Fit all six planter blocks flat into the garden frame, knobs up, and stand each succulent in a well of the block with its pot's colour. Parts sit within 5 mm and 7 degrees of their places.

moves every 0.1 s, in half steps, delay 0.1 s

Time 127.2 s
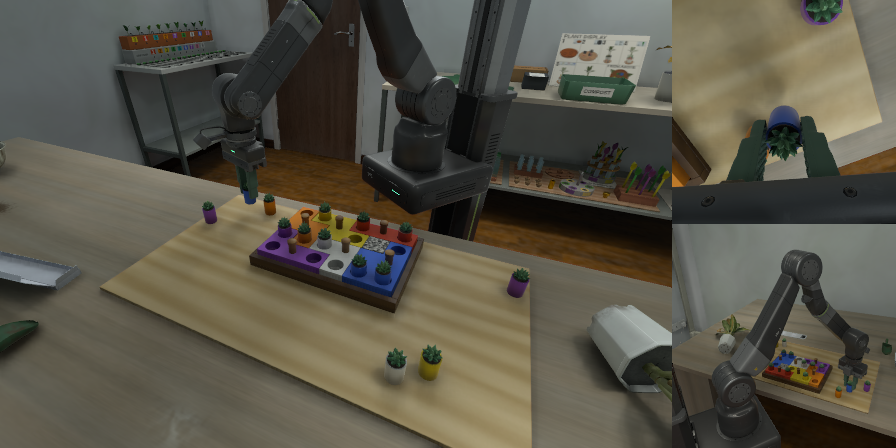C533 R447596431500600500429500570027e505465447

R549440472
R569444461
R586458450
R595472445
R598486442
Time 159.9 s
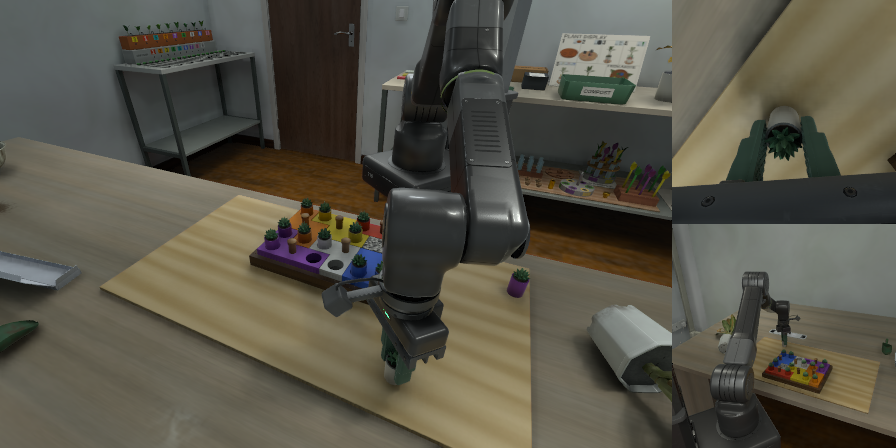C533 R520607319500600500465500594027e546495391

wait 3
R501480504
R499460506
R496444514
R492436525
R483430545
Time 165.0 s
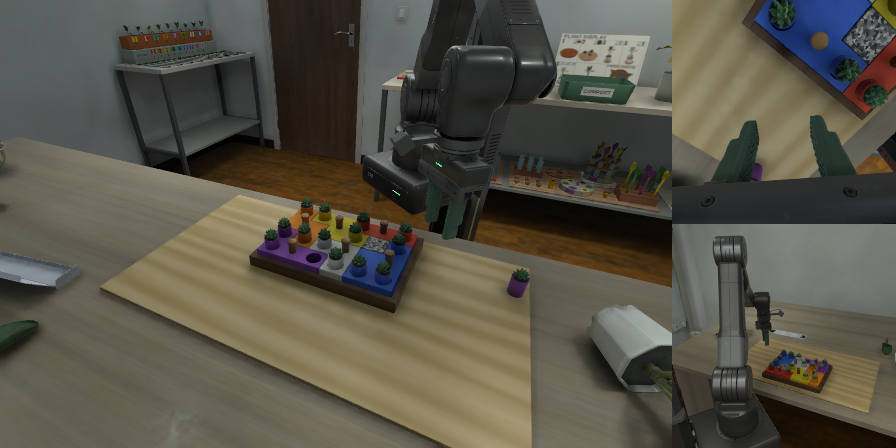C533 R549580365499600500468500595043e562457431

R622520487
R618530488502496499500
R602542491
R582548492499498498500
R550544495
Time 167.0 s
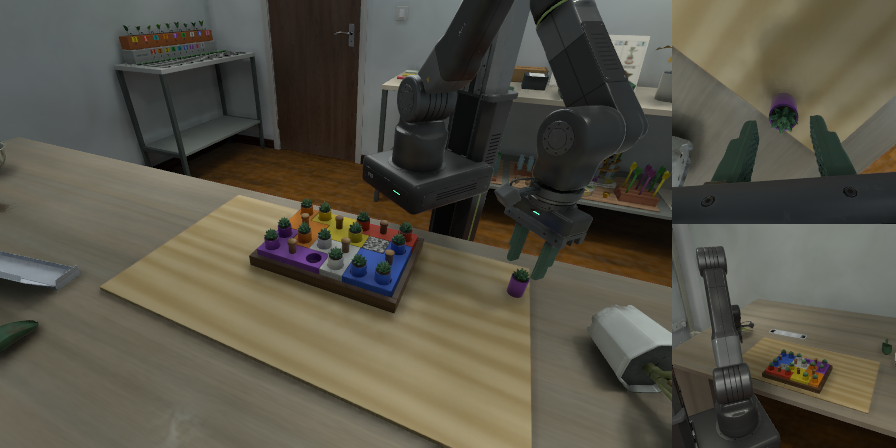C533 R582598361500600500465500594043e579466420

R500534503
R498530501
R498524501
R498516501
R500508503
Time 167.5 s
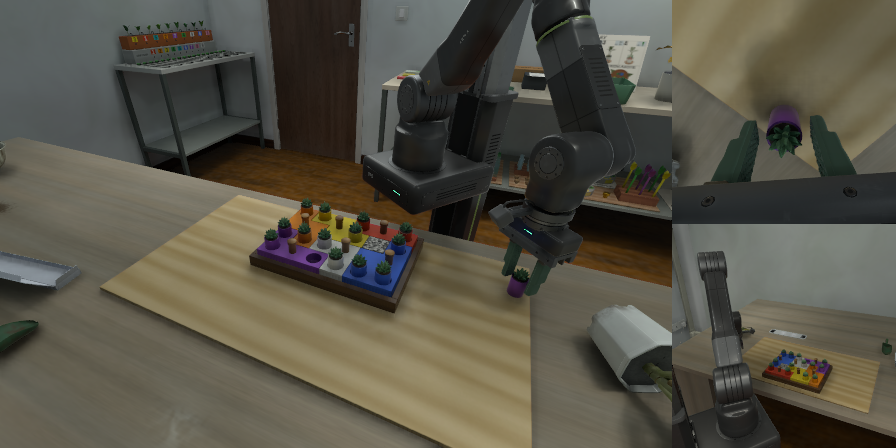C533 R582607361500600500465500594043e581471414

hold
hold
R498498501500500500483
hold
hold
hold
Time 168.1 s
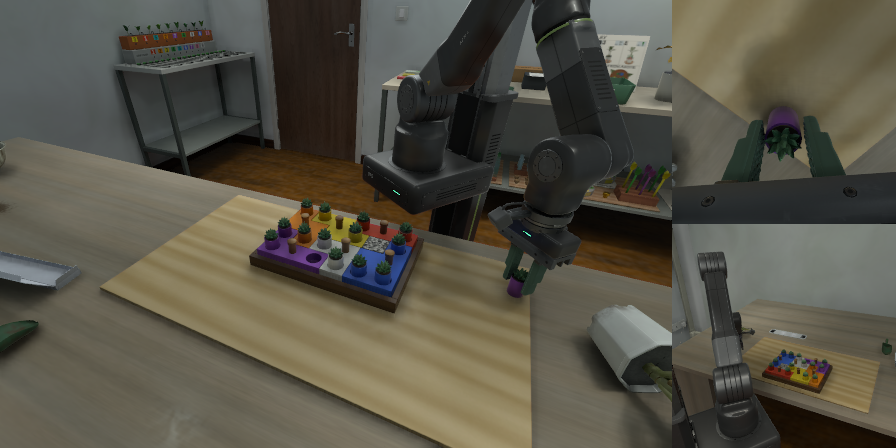C533 R582607362500600500465500594028e581471413

R500500500500500500497
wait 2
R498480501
R496460501
R485446504
R471440506
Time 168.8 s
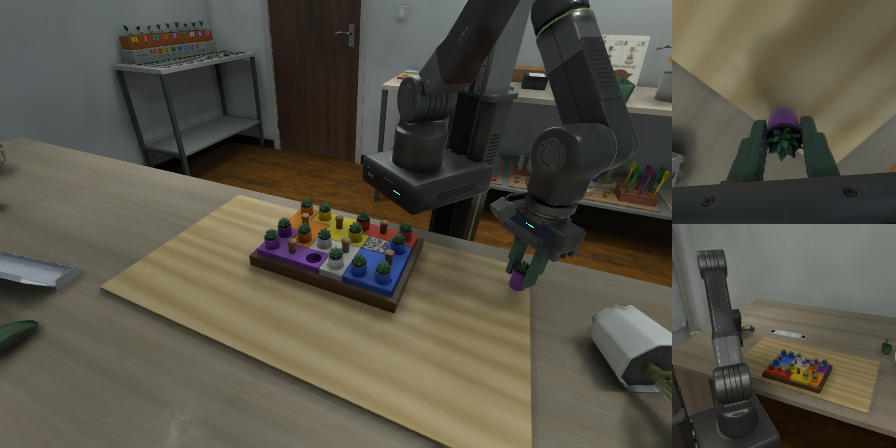C533 R580600362500600500465500594027e579467418

R448434509
R426434512
R406442515
R393452516
R385466518
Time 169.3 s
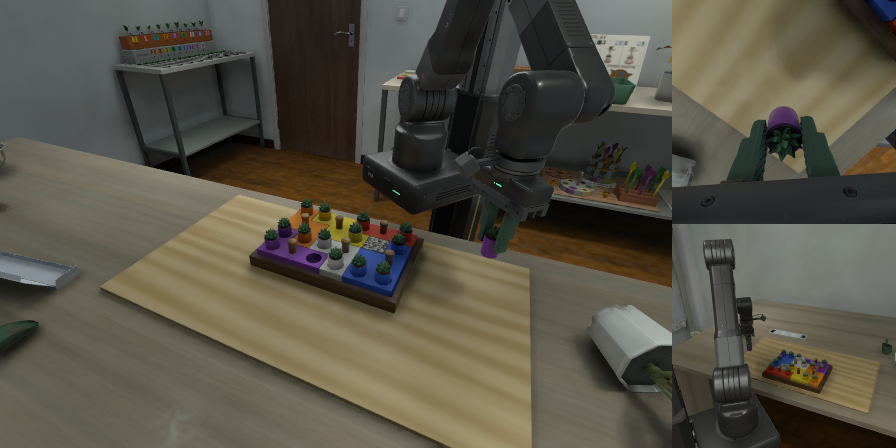C533 R559584365500600499465501594027e566458429

R380480519
R380490519
R380496519
R380500519
R379500520
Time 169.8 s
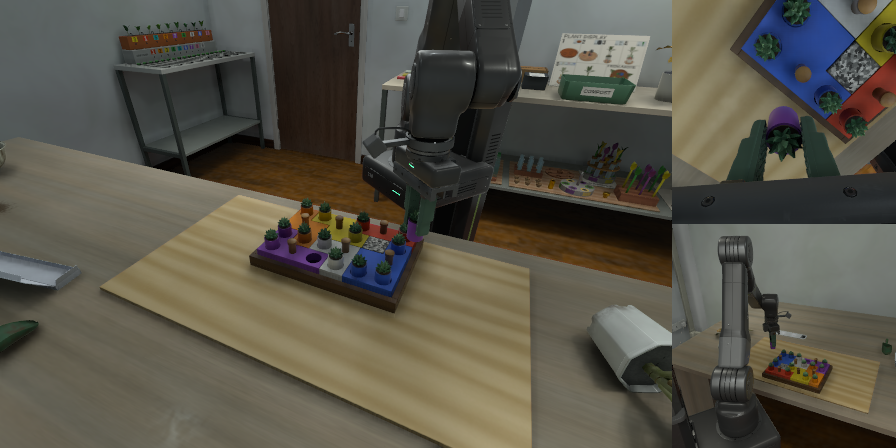C533 R527581369500600500465500594027e551457430

R379500520
R380502519
R386512516
R395524514
R421538514
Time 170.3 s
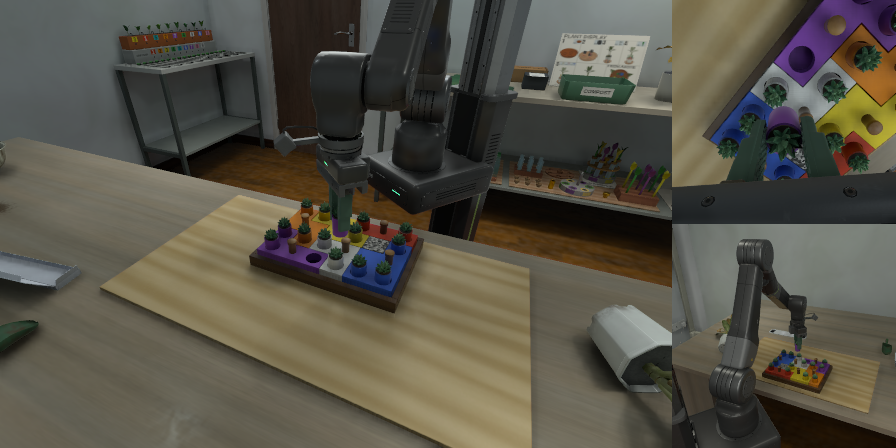C533 R498583373500600500465500594027e539460429

R451546510
R477544504
R494536502
R501520502
hold
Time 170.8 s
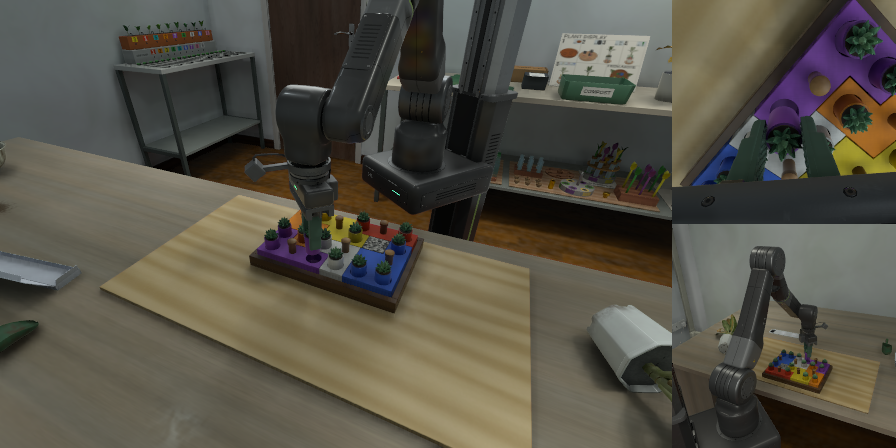C533 R488594375500600500465500594027e529466422

hold
hold
hold
R503498503
R504498505
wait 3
R500508503
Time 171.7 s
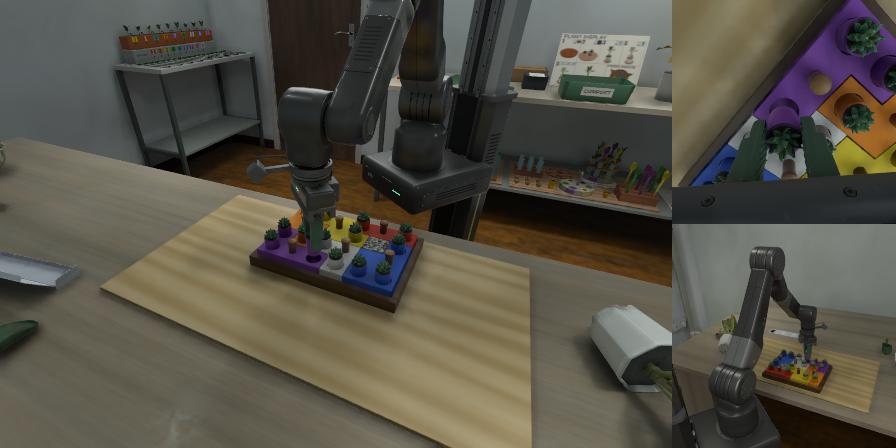C533 R489594375500600500465500594027e530467422

R500520503
R500524503
R501522502
R501520502
R501518502500500500513
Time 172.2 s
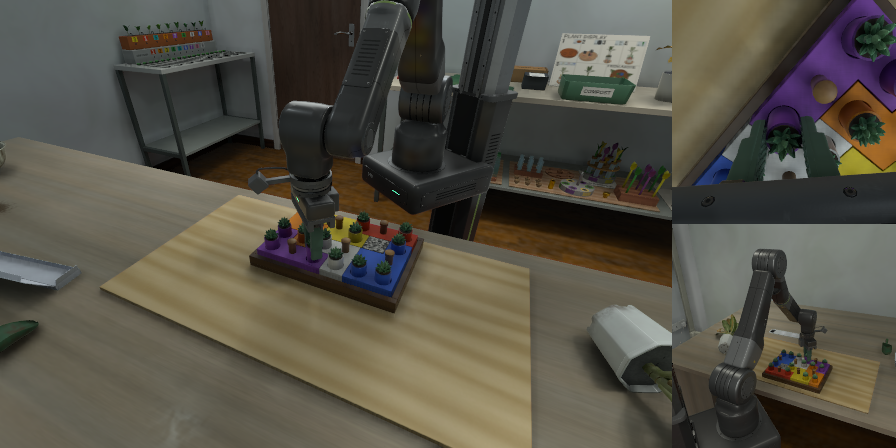C533 R489600375500600500465500594027e528469419

hold
hold
R501498504
hold
hold
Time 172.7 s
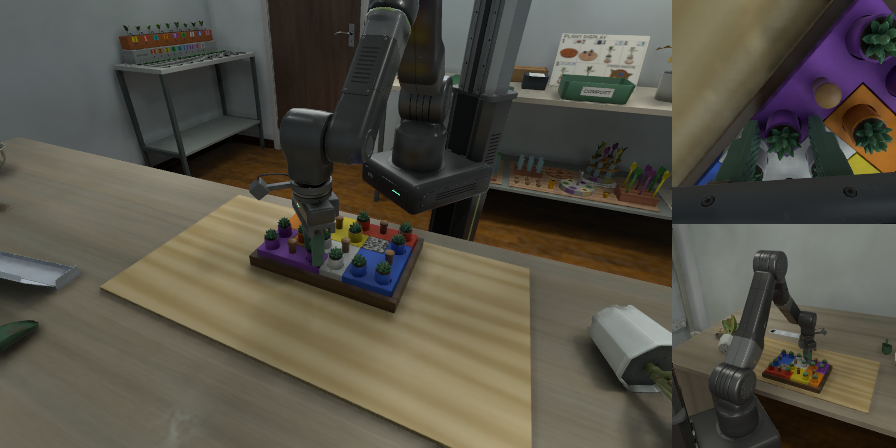C533 R489602375500600500465500594040e528470418

R501498502
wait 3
R500478503
R500458503
R501444502
R503438500
R509424498
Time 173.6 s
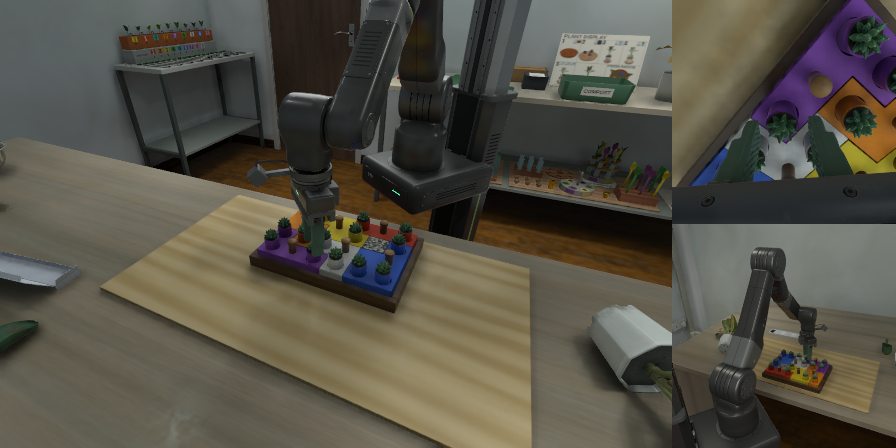C533 R489595375500600500465500594040e530467422

R520410496
R541404490
R556404482
R566416479
R566430479
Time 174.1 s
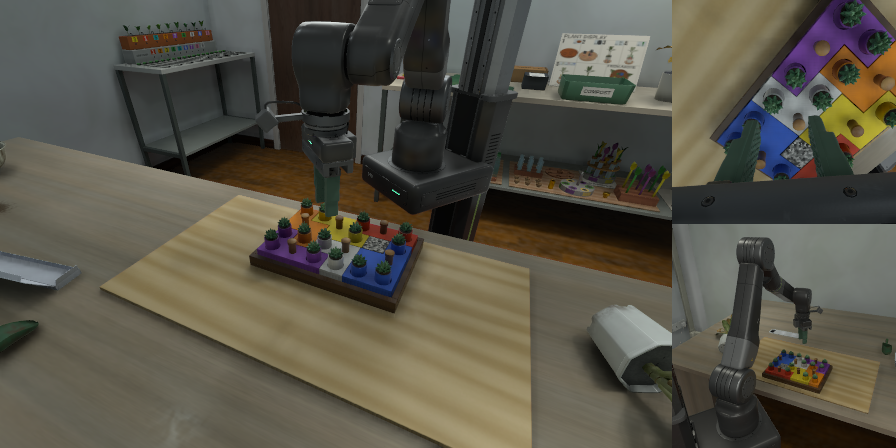C533 R499569371499600500465500594040e542456436

R553452482
R535470489
R517486496
hold
R500498503
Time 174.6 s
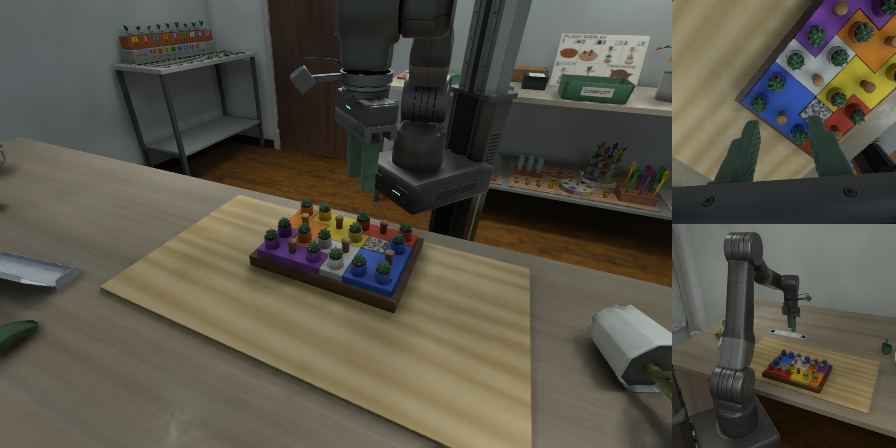C533 R509559368499600500465500594040e546454439

hold
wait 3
R498500504
hold
hold
hold
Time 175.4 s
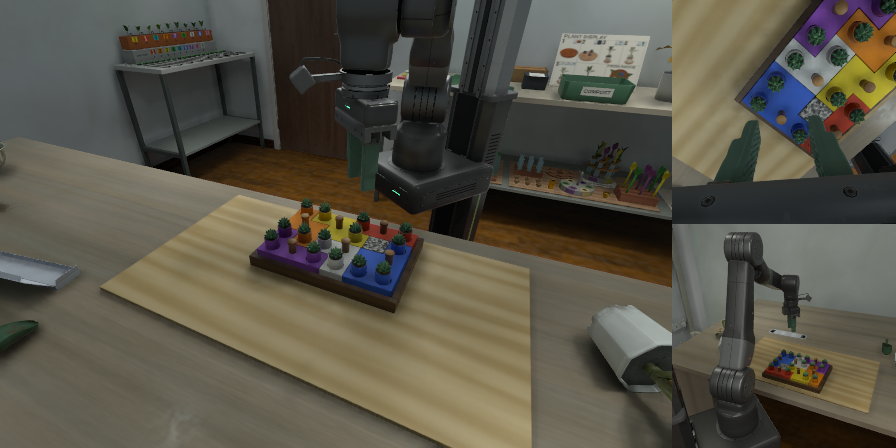C533 R509560368500600500465500594040e546454439

hold
hold
hold
hold
hold
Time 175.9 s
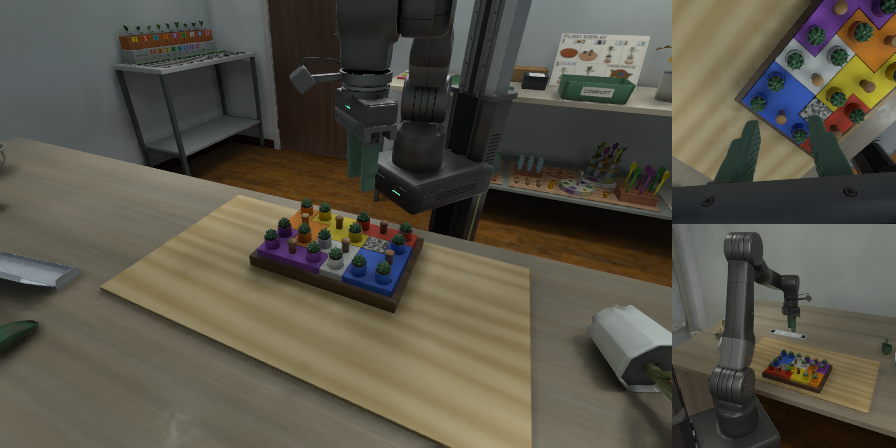C533 R509560368500600500465500594040e546454439

hold
hold
hold
hold
hold
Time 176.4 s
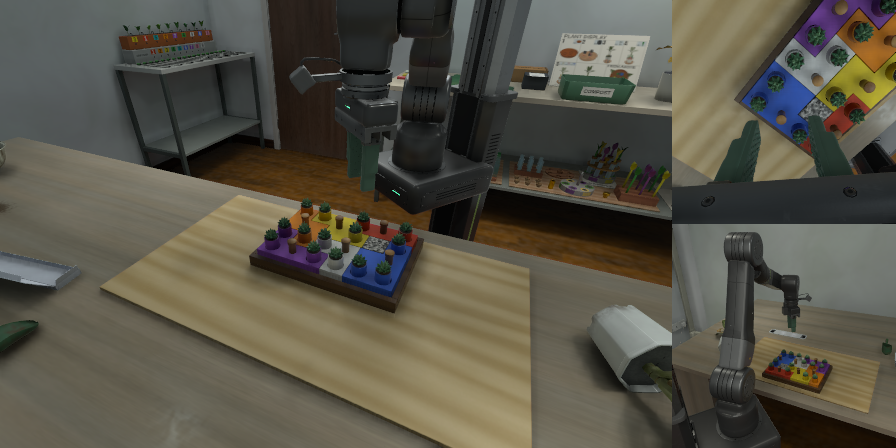C533 R509560368500600500465500594040e546454439

done
